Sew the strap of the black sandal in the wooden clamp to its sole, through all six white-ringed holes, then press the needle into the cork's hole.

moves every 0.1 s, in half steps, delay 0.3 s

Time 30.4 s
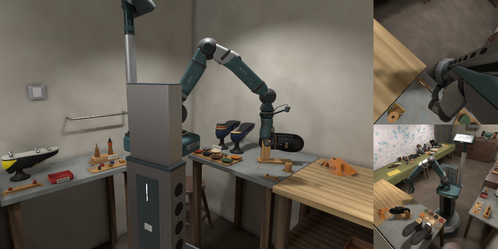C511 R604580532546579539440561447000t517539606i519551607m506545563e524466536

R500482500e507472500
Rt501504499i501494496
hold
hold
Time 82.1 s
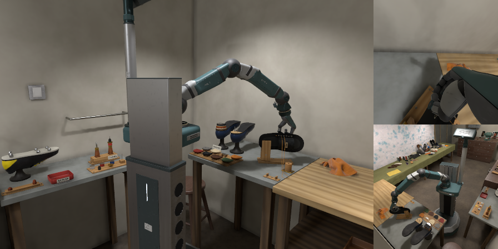C511 R642588592465592516593536492000t518538606i519553608m506544574e557490560

hold
R501498503t500503499i501496498m500500497
R501496506500498500500m500500497
R503494514m500500497
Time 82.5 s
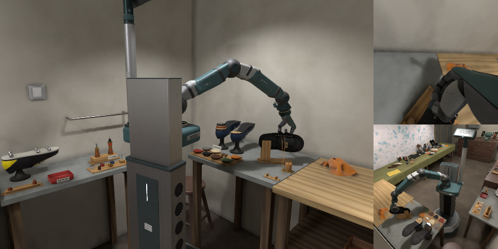C511 R642588592465592516593536492000t518538606i519551608m506544572e557490560

R505496525t500505498m500500497
R507498533i500496498m500500497
R507498533502500501500m500500497
R505496529502500497500
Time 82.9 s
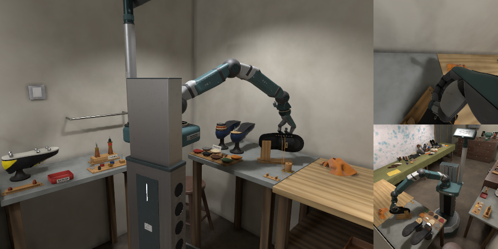C511 R643587594465592516593536493000t518538606i520551608m506544569e557491561

R503496521504500491500i501496497m500500497
R502492515506502483500
R500488514511502476500
R499486516511504472500m500501499
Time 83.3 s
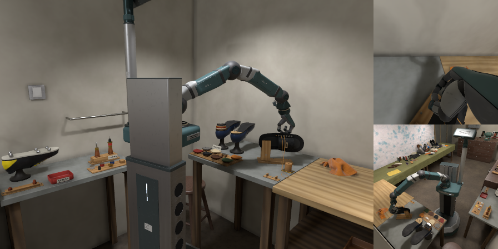C511 R644586600466593517593535494000t517539606i519551608m506544565e557493564

R499486516513502473500
R500488514511502476500
R501490510509502482500
R501494506506502487500
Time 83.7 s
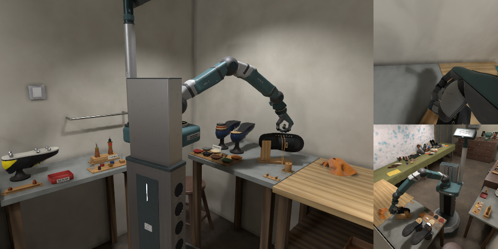C511 R645584603482595524598520494000t518539606i519551608m507544563e552485563

hold
R499500502
hold
hold
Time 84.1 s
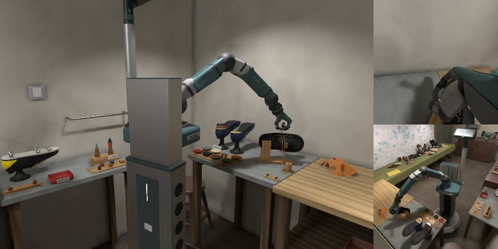C511 R645582605494595530599508494000t518539606i519551608m507545563e550483563

hold
R503502499497500505500
R505504496495500511500
R508508495494498517500
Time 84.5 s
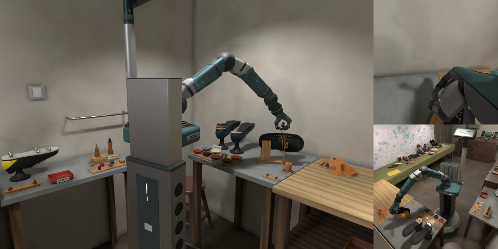C511 R645583606494595530599508494000t518539606i519551608m507545563e550482563

R509512494490498522500
R512514493490498527500
R512512493490498527500
R509510494491498521500
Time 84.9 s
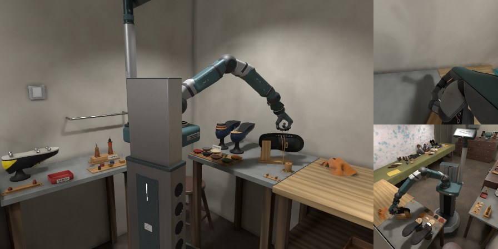C511 R646584605483595525598519494000t518539606i519551608m507545563e553487564

R504506493495500516500
R501504491496500509500
R500502488
R499500487
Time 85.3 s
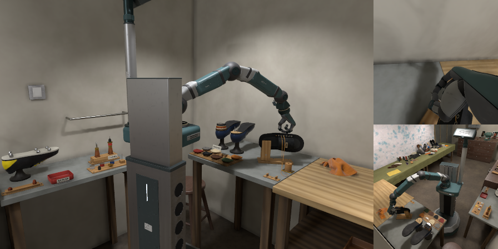C511 R647586603468593519594533493000t518539606i519551608m507545563e558496565

R498500489
R498500492
hold
hold
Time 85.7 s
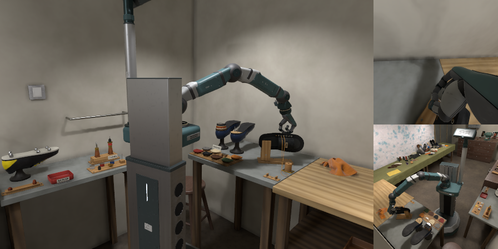C511 R647586601467593518593535493000t518539606i519551608m507545563e559496564

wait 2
R497500491499498502500
R496500481496496502500
R495500471497498505500
R494502468497498505500
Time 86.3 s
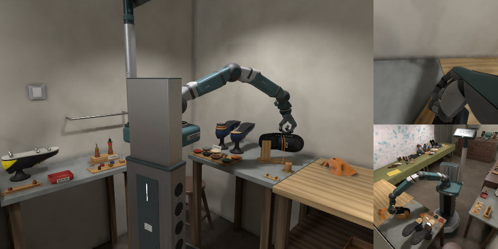C511 R647587600466593517593535493000t518539606i519551608m507545563e559495564

R494502468497500505500
R495500471497500505500
R496498481
R498500492
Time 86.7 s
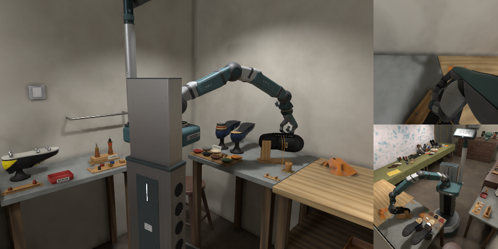C511 R646587593463592515592538493000t518539606i519551608m507545563e559495561

hold
hold
Rt502505497i501496498
hold
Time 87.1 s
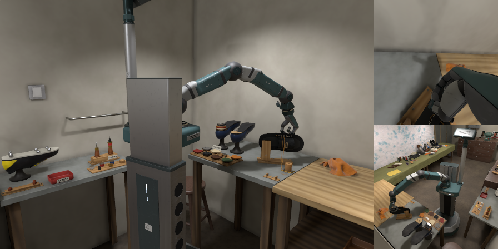C511 R645587591462591514592539493000t518539606i519551608m507545563e559494560

hold
hold
hold
Rt501505497
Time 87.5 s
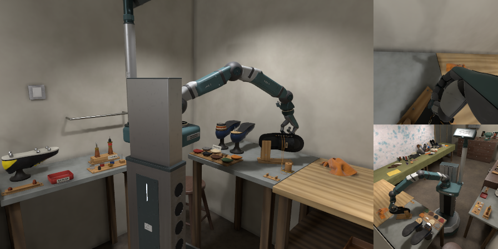C511 R645587591462591514592539493000t518539606i520551608m507545563e559494560

Rt500502499i500498499
Rt500499500i500501500
Rt500497500i500503500
Rt500495500i500505500
Rt500494500i499510500m500499504
Rt500497500m500498507
Ri499505500m500498507
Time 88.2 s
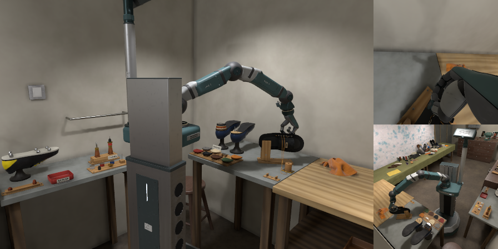C511 R645587591462591514592539493000t518536606i520554608m507545563e559494560

R500498500i499501500m500500506
R502486501m500501505
R501470503
R499460502
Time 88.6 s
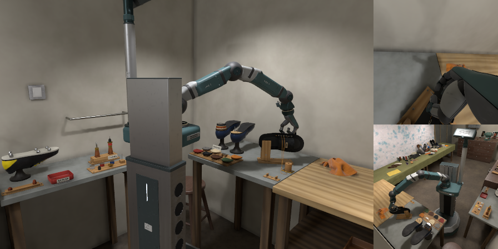C511 R645587591462591514592539493004t518533606i519561608m507543571e559494560

R498460496500500496500
R497472482502500489500
R492484464503502481500
R489492450505504474500
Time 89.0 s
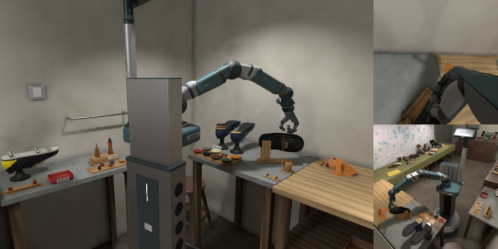C511 R645580591463592514592538493004t518533606i518561608m507544574e557491560

R486496444505504470500
R488504452503504473500
R490512463503502481500
R496526481500502488500
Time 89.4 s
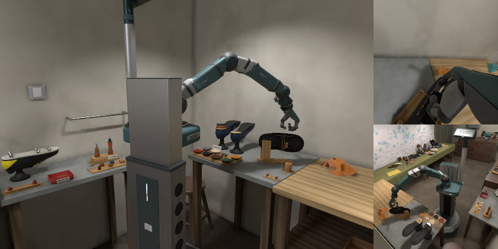C511 R644578582479596518597522492004t518533606i518561608m507544574e550480554

R499538490
R499540497500500500500
R500534500
R500520500
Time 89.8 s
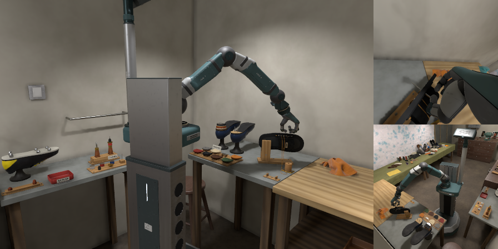C511 R643583577489598519599513491004t518533606i518561608m507544574e549478552

hold
hold
R500502500500498500500t500502500i500497500
Rt500505500i501495500
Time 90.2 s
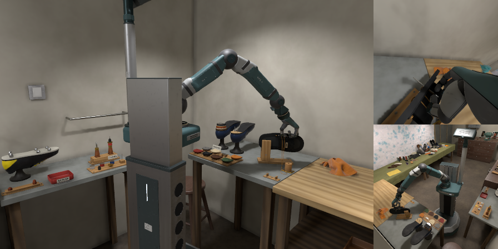C511 R643587577489598519599513491004t518533606i518561608m507544574e551480553

R500502500500498500500i501495500
Ri501495500
Ri500495500
R500500500500500500500t500501500i500495500
Rt500502500
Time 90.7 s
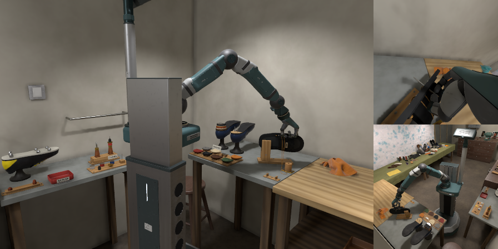C511 R643588577489598518599513492000t518537606i519556608m507544574e551480553

Rt500500499i501498498
Rt500503498i501495497m500500498
Rt500504498i501494497m500500497
Rt500504498m500500497
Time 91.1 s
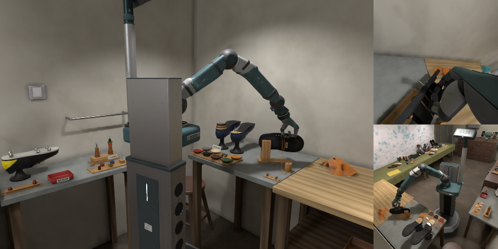C511 R643588577489598518599513492000t518538607i519552609m507544574e551480553

Ri500497498m500500497
R499496494i500496498m500500497
R498494489m500500497
R496494476497500501500m500500497
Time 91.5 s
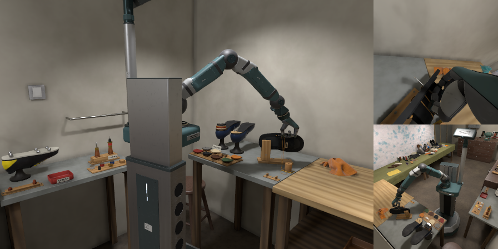C511 R643588577489598518599513492000t518538606i519550608m507544571e551480553

R494496468496500500500m500500497
R493496460496500500500
R490496456496500500500
R491492454496500502500
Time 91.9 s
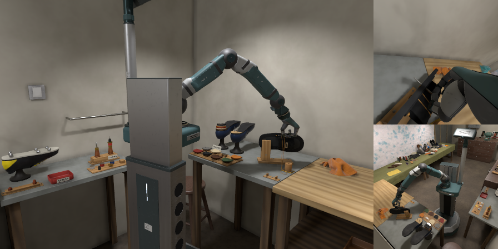C511 R643587574489598517599513492000t518538606i519550608m507544567e550479551

R493490455494500506500
R494488458496500507500
R494490465496500507500
R495494478
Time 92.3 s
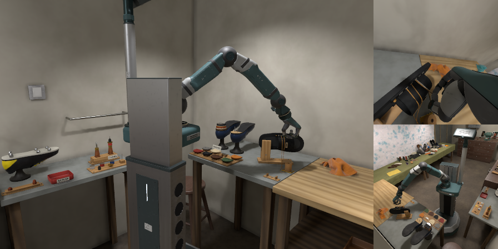C511 R641586565488598514599513491000t518538606i519550608m507544566e549477547

hold
hold
hold
hold
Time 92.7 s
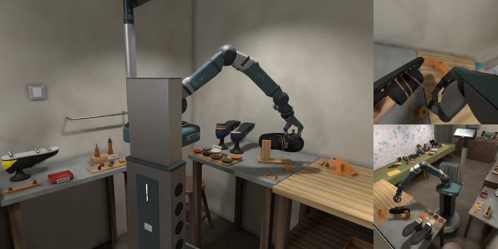C511 R640584559485598512598517491000t518538606i519550608m507544566e548476546

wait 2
R498494485499500502500
R494486465497500501500
R488476440494502501500m500500501
R485470424493502503500
R483466411492502505500
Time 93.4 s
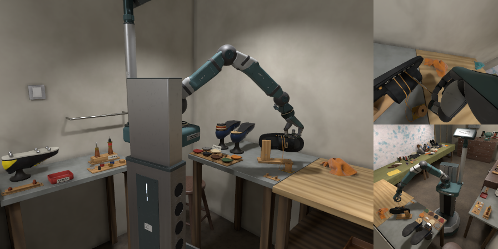C511 R640583556484598511598517491000t518538606i519550608m507544566e548475544

R482464403492502505500
R480464397492502505500
R480462397492502505500
R480462397492502505500
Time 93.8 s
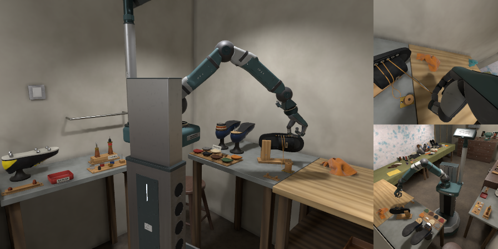C511 R637576539482598507598519488000t518538606i519550608m507544566e544471538

R480462397492502505500
R480464397491502506500
R480462397493502507500t500504498
R481462395493502507500i501496497
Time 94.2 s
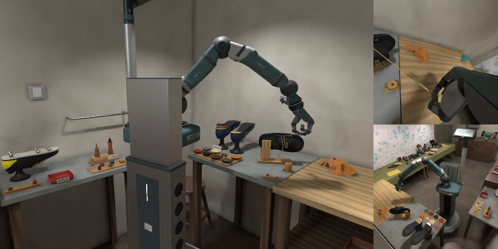C511 R633569518479598502597521486000t518538606i519550608m507544566e539468531

R481462395494502506500t500505498m500500499
R480464397494502506500i501495497m500501498
R479462396494502506500
R479462396494502506500
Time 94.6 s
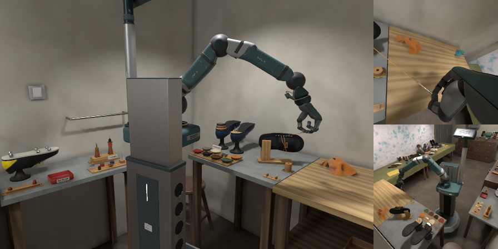C511 R629561497475597498596524483000t518538606i519550608m507544566e537468524

R479464396494502506500t500506497i501495496m500500498
R480464397496500507500
R480464397496500507500
R481464400496502507500
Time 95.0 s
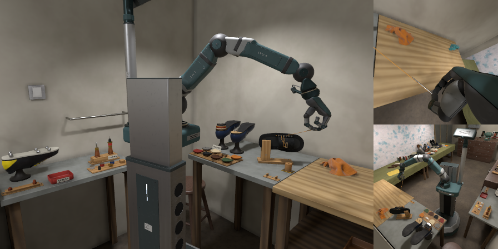C511 R625553477471596494594527481000t518538606i519550608m507545564e536469517

R481468407497502505500
R485472424497500505500
R487476442498500503500
R491480459
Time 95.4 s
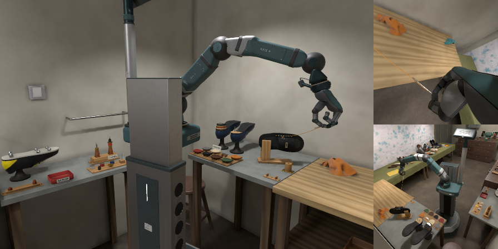C511 R622546457467594493593531480000t518539606i519551608m507545563e537474509

R493482467497500501500
R494484472497500501500
R495486478
R497492486
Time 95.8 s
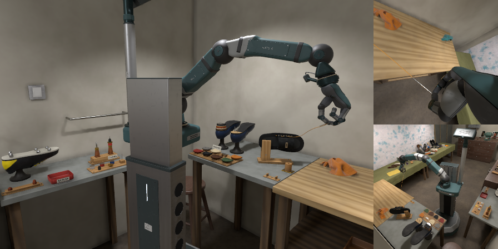C511 R620542447465593491592532479000t518539606i519551608m507545563e538477504

hold
hold
R498500499
hold
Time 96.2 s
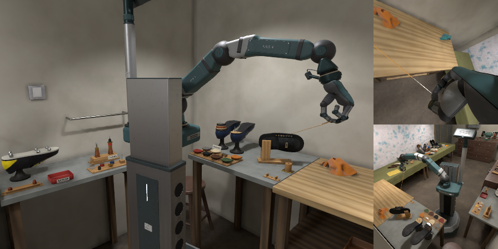C511 R620540444465593491592532479000t518539606i519551608m507545563e538478503

hold
R502506515501502498500
R506514535502504497500
R511524561503506495500
R515532581504506493500
R517538596505506492500
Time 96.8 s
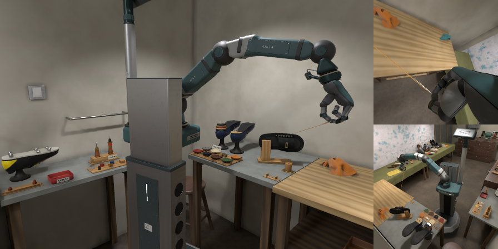C511 R620541446466594491592532478000t518539606i519551608m507545563e538476504

R518542602505508492500
R517542603506508490500
R517542603506508490500
R519542605506508490500t500505498i501495497
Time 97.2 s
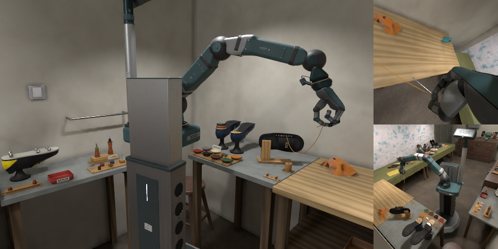C511 R622548462470595496593528475000t518539606i519551608m507545563e535470513

R519544605508508491500
R520542603508508491500
R519544605511508490500
R519542605511508490500
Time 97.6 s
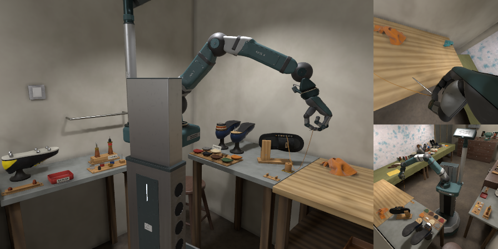C511 R626557483477597502593523471000t518539606i519551608m507545563e534467520

R519542605511508490500
R519542605513508491500
R519544605513508491500
R519544605513506491500
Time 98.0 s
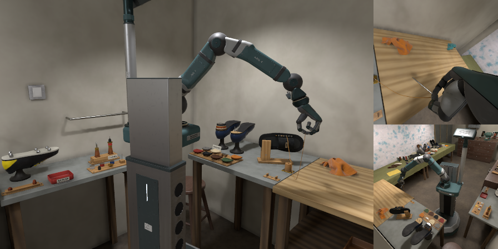C511 R629566504483598510593519467000t518539607i519551608m507545563e536466527

R517544603512506493500
R517542603513506494500
R517542603514506493500
R518540602514506493500
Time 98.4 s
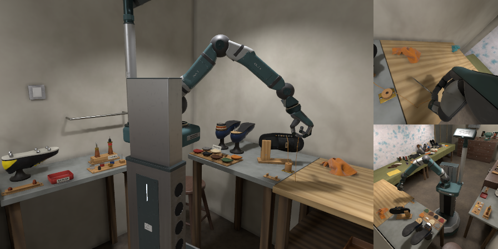C511 R633575525490598519592517464000t518539607i519551608m507545563e540468533

R517536599513506494500
R515528591511502498500
R513520580508500498500
R512512562506500499500
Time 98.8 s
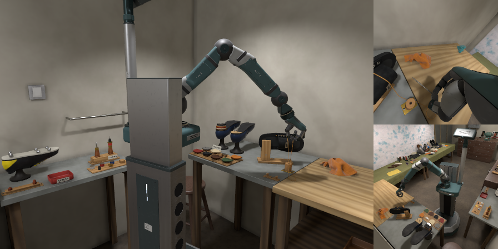C511 R636583546495596528591516462000t518539607i519551608m507545563e545472541

R509508546504500500500
R504504527503500499500
R501502513
hold
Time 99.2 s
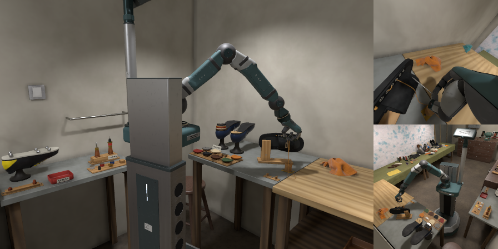C511 R639587561495594534591518462000t518539607i519551608m507545563e548475546

hold
hold
hold
hold
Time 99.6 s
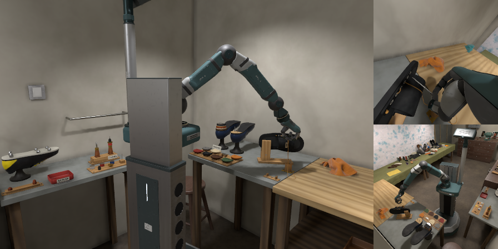C511 R639587563496594535591518463000t518539607i519551608m507545563e548476546

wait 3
R503498499497494501500
R506496499494488498500
R512496500489482498500
R514496500486476496500
R516494501484472495500
R516494501484474495500
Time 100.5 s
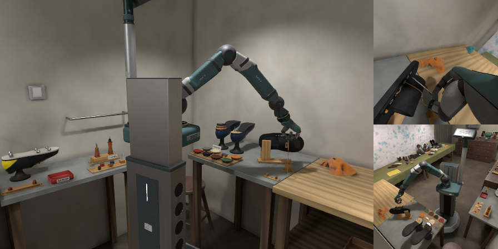C511 R640587563494595531593516467000t518539607i519551608m507545563e548476546

R514494500486478496500
R509496501491484496500
R506498506495490497500
R504500512
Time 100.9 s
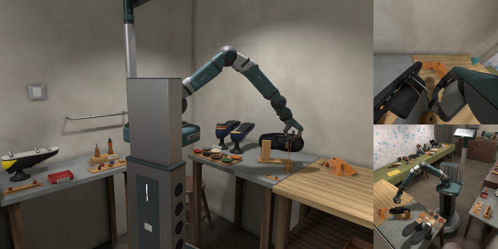C511 R643586563493598520598511483000t518539607i519551608m507545563e550477547

R505502518502500501500
R505504522
R504502527504502500500
R504502531504502500500
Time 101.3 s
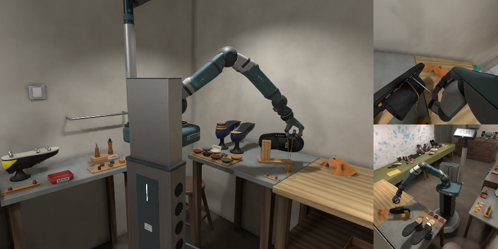C511 R645586564493598516599508489000t518539607i519551608m507545563e550478548

R506500532504502500500
R506502535504502500500
R506502535506504502500
R505502529
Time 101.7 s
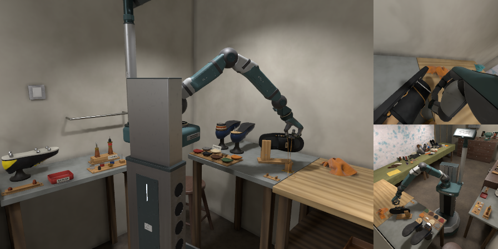C511 R646586570493598519599510488000t518539607i519551608m507545563e551480550

R503500518503502499500
hold
hold
hold
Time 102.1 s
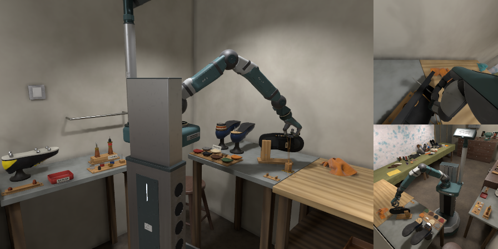C511 R647587576492597522598511487000t518539607i519551608m507545563e552481552

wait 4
Rt500504498i501496497
Rt500502499i500498499
Rt500499500i500501500
Rt500497500i500503500
